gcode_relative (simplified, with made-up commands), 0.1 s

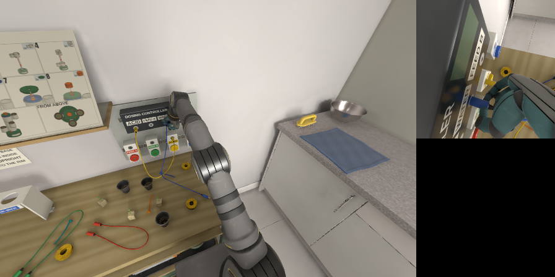R 686 113 300, 57 69 -45, -7 -50 -86, 2, tips 12 29 90, 16 49 92, 6 38 53. Base. Head -20 40. Camera 18 129 744, 72 -26 -64, -34 -94 0

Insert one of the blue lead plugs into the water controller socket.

G91 G1 X-0.2 Y0.0 Z0.7 A0.0 B0.0 C0.0 S0.0
